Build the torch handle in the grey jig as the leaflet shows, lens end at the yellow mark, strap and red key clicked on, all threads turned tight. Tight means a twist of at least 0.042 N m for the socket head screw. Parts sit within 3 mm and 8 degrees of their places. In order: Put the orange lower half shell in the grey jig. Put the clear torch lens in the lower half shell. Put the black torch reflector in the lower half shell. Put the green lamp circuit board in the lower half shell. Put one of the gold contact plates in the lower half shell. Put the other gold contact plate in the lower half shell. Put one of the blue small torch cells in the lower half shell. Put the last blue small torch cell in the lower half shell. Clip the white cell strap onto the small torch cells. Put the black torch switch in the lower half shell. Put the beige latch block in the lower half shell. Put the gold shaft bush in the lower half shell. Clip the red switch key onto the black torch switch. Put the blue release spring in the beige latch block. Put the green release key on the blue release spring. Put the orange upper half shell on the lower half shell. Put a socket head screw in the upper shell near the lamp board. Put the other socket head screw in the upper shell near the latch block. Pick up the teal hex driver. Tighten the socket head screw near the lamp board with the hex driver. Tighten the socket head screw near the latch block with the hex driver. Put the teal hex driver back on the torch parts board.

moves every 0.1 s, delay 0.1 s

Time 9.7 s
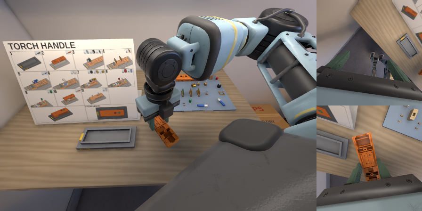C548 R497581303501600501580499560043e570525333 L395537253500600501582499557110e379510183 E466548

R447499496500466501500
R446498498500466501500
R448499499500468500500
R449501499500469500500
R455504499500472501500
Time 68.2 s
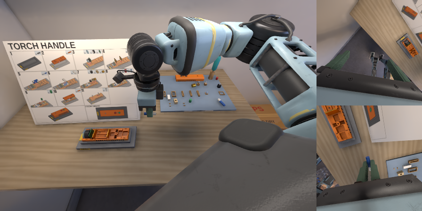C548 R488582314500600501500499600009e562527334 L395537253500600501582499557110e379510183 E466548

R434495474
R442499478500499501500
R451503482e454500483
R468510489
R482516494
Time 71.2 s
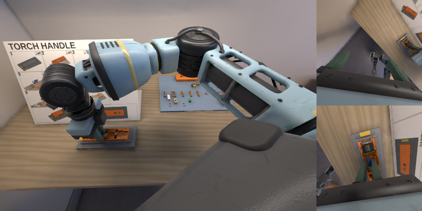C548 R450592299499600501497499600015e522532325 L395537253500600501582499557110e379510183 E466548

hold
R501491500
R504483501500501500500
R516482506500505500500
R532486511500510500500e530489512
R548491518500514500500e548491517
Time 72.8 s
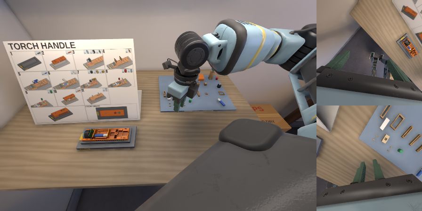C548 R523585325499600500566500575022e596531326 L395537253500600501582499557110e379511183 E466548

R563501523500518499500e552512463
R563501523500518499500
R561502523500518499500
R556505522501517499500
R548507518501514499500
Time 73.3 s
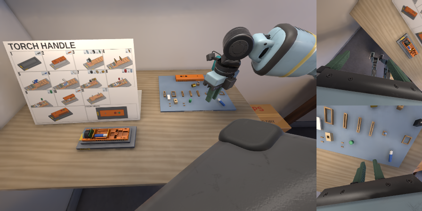C548 R557586338500600500588500547022e624538306 L395537253500600501582499557110e379510183 E466548

R536510514500511499500
R525512510500508500500
R514512505500504500500e505505491
R505509502e501504496
R501505501e500501499
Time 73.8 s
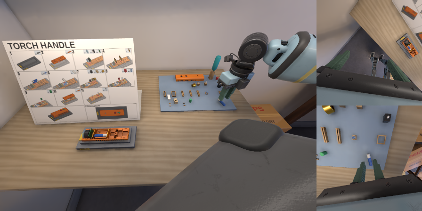C548 R572591343500600500594500533022e632540295 L395536253500600501582499557110e379510183 E466548

Re500499500
hold
hold
hold
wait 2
R500507500
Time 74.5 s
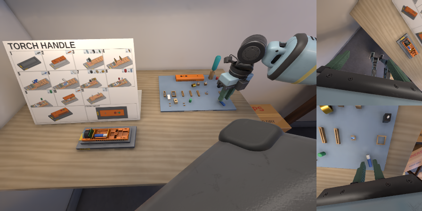C548 R572592344500600500594500533022e632541295 L395537253500600501582499557110e379510183 E466548

R500513500
R500512500
R500508500
R500505500
hold
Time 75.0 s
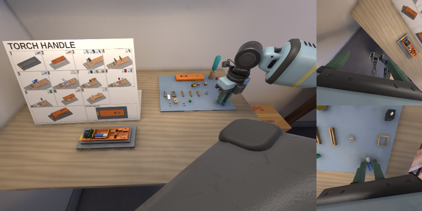C548 R572597344500600500594500534022e632541295 L395537253500600501582499557110e379510183 E466548

hold
R500500500500500500478
hold
hold
hold
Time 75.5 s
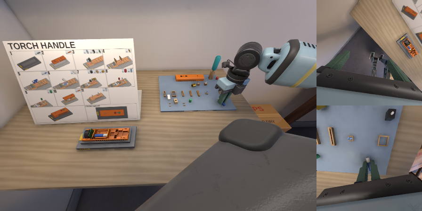C548 R572597344500600500594500534009e632541295 L395537253500600501582499557110e379510183 E466548

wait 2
R499491500
R496483498500499500500
R482480493499495500500
R465481489498490500500
R449486484497485500500
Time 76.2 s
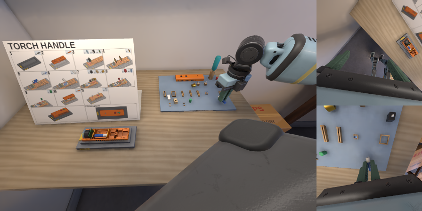C548 R569592342500600500593500536009e631540297 L395536253500600501582499557110e379510183 E466548

R440491479497482500500
R436493478497481501500e460487541 Le500500500
R436494478496481501500e453484540
R435494478496481501500e447485538
R434495478496481502500e442488534
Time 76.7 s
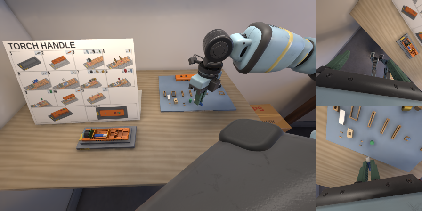C548 R537586332501600495576503565009e611534318 L395537253500600501582499557110e379510183 E466548

R434494478497480503500e439489529
R435494478497481503500e437491523
R435495478497481503500e434492517
R435495478497481503500
R435494478496481503500
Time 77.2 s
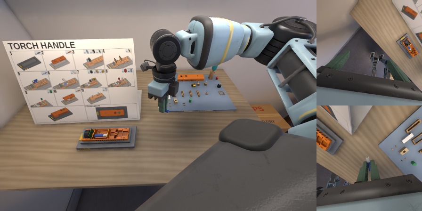C548 R500583319501599489547510588009e576528333 L395537253500600501582499557110e379510183 E466548

R435495479496481503500
R436495480497481504500e436500494
R438496480497482505500e440499489
R445500482498484504500e446501486
R455505486498487503500
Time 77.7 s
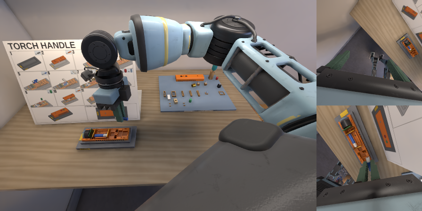C548 R465580307501598482512518598009e539528331 L395537253500600501582499557110e379510183 E466548

R470512491499492503500
R483516496499496502500
R493516500500498501500
R498512501
R500506501
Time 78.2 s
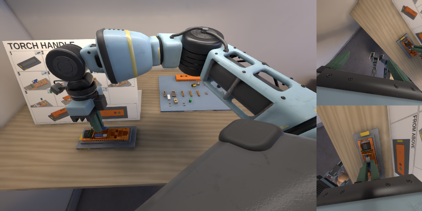C548 R450586302501598480496520598009e525533326 L395536253500600501582499557110e379510183 E466548

hold
hold
hold
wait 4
R500501500
R500502500
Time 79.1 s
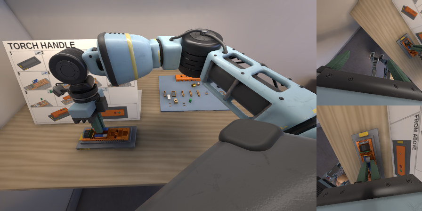C548 R450587302501598480496520598009e525533326 L395536253500600501582499557110e379510183 E466548

R500503500
R500504500
R500504500
R500504500
R500504500
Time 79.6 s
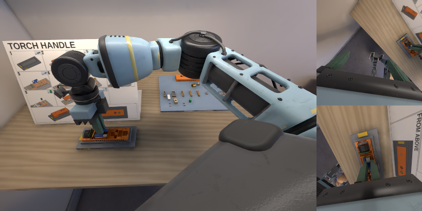C548 R450589302501598480496520598009e525534326 L395536253500600501582499557110e379510183 E466548

R500504500
hold
hold
hold
R500500499500500500510
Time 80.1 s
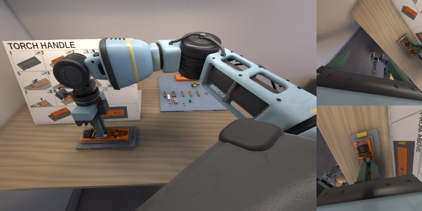C548 R450591302501598480496520598009e525535326 L395536253500600501582499557110e379510183 E466548

R500500499500500500506
R500500500
hold
hold
hold
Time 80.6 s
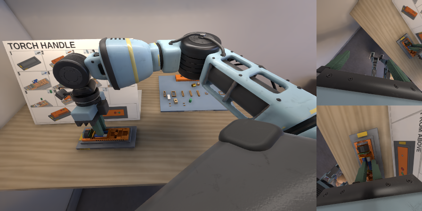C548 R450591302501598480496520598015e525535326 L395536253500600501582499557110e379510183 E466548

hold
R501491502
R505483505
R521482510501500500500e521487508
R539486515503500500500e540488514
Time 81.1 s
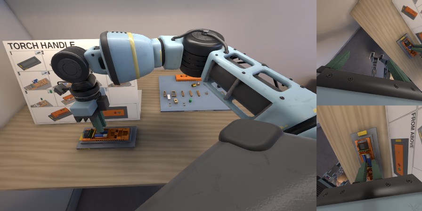C548 R452586303501598480496520598015e526534327 L395537253500600501582499557110e379510183 E466548

R557493520504499500500e555490516
R567499524505499500521
R569502531506499500500
R566503539506499500500
R558503549505500499500e562503498
